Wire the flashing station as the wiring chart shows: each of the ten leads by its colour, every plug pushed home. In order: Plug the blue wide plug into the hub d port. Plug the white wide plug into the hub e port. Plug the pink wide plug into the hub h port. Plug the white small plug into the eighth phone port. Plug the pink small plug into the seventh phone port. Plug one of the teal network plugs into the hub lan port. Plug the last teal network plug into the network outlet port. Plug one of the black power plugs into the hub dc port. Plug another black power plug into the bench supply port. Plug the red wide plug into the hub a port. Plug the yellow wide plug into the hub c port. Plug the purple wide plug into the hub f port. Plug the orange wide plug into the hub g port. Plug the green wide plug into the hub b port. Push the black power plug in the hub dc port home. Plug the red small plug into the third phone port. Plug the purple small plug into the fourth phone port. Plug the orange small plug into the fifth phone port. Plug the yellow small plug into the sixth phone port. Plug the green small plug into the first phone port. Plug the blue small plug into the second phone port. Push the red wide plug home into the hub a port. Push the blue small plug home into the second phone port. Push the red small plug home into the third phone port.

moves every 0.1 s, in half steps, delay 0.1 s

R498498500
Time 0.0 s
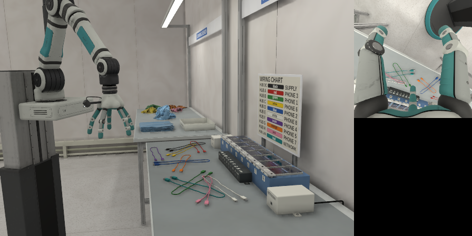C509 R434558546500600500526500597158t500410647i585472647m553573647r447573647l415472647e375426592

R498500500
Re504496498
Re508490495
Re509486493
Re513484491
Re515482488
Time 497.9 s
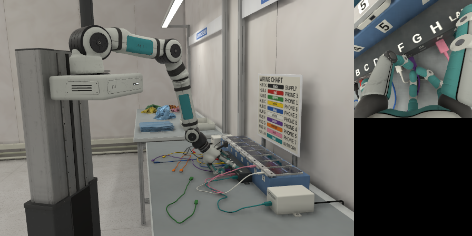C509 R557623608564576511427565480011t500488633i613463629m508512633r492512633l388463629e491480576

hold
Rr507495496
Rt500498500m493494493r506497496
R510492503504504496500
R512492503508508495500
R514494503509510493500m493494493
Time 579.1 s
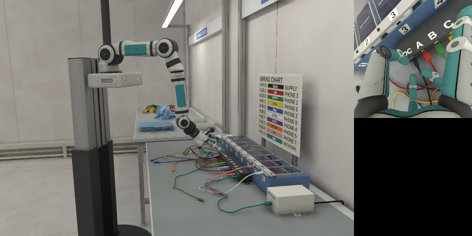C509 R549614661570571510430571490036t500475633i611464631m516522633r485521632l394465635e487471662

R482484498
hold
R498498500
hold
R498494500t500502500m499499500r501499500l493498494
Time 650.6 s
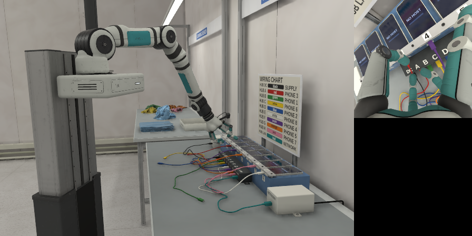C509 R563595652557582508419557488034t500475632i612464630m515520632r485520633l390465632e485463599

B486533500
B488529500
B490523500
B493518500
B495512500
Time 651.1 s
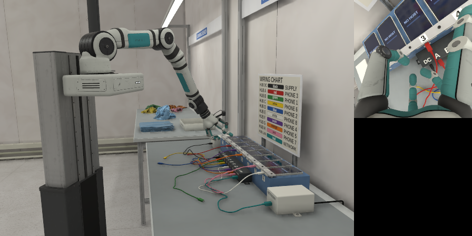C509 R560595671557582508419558488034t500475632i612464630m515520632r485520633l390465632e482463619

B497506500
hold
hold
hold
hold
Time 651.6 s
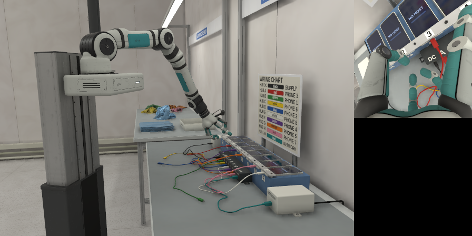C509 R559595673557582509419558488034t500475632i612464630m515520632r485520633l390465632e482463621

hold
hold
hold
R494498499l497499497
R474502501500506500500t500501500i501500499r501499500
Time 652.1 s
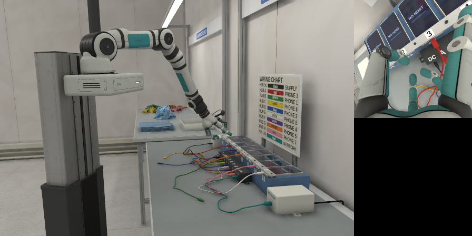C509 R560595674557582509419558488034t500475632i612464630m515520632r485520633l390465632e482463621

R452508503500514502500t500503499i499500500m498498499r502498499l498499498
R433510509500532504500t500501500i501500499m499500500r501500500l497499497
R423512512501548506500t500503499i501500499m498498499r502498499l498499498
R421514512501560508500t500500501i503499497m500500501r500499500l496499496
R423514510501566510500t500501499m499499499r501498499l497499497
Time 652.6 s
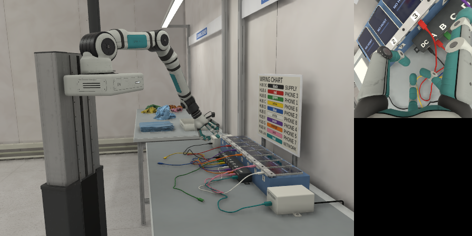C509 R546598675555583496417555508031t500477632i610464632m514519632r486519632l391465633e475464627

R425512509503566510500t500499501i504499496m500500501r500500501l496499496
R426512507503568510500
R428512507505568508500
R431512509507566507500i502499497
R431510509507566507500
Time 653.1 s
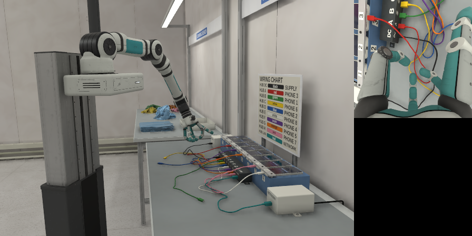C509 R525602678536588469435548559030t500477633i610465632m513519633r487519633l390465632e466475633

R430510507507568505500
R430512505509568505500i502499498
R430512505508568503500i502499498
R430510507510568503500
R430512505510566501500
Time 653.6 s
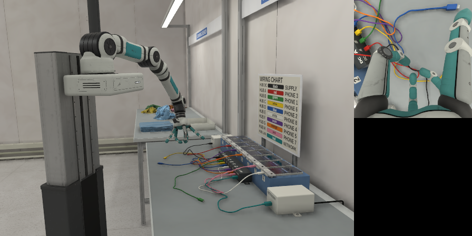C509 R505606680508592461484540590030t500477633i608465634m513519633r487519633l390465632e463483635

R426516505508560499500
R424522505508552499500
R434524504506536501500
R450520503504520502500
R474512501502508500500
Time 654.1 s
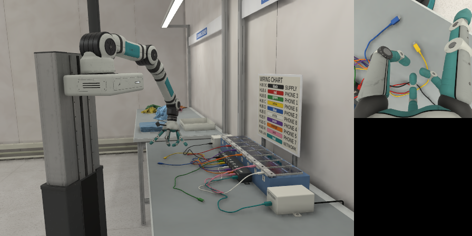C509 R484612683490594469531533589030t500477633i608465634m513519633r487519633l390465632e460480636

R492502499
hold
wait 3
R500498496
R502498496
hold
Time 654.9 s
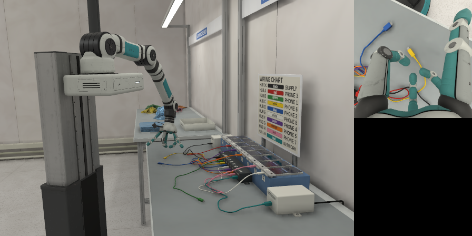C509 R481613683488595470534533588030t500477633i608465634m513519633r487519633l390465632e459480637

hold
hold
R495514488500498500500
R490532479500496500500
R490540475500496500500
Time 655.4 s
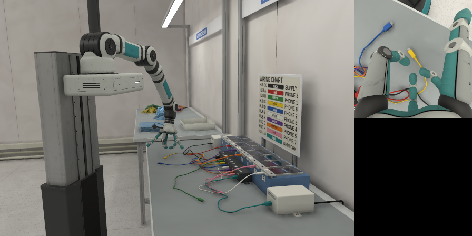C509 R480616682489594469533533588030t500477633i608465634m513519633r487519633l390465632e459481637

R492538479500496500500
R492532485
R495524492
R498520496
R500518498
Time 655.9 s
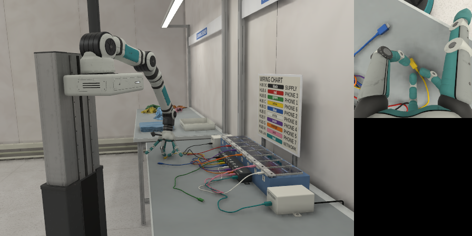C509 R479625678489594469531533589030t500477633i608465634m513519633r487519633l390465632e458488636

R500512498
hold
hold
R498504496t500502500i505499495m499500501r501500501
Rt500505500m497497501r503497501
